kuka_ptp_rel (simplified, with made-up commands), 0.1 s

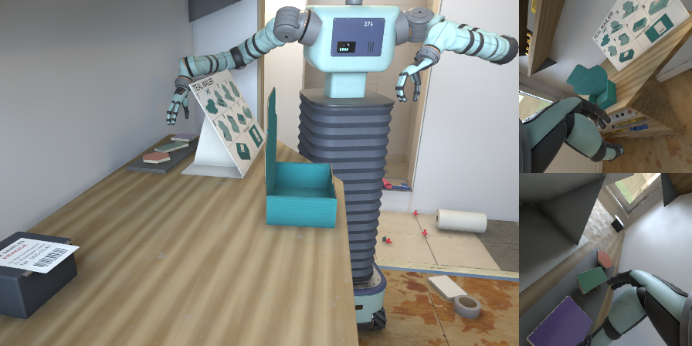R joints -52 38 49 108 85 -61 2, 106 -643 100, -1 -7 -100, 91 -41 2, 81, tips 13 -15 101, 18 94 102, 4 94 103. L joints 59 52 -53 123 85 -72 27, 407 55 221, 17 0 -98, -33 94 -6, 36, tips 13 -15 105, 18 -64 105, 4 -64 105. Torso joints 344. Base. Camera 1513 -504 416, -93 10 -35, 10 99 0

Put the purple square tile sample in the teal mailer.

R: PTP_REL {A1 -0.22, A2 -1.21, A3 -0.43, A4 0.07, A5 -0.52, A6 0.59, A7 -0.99}
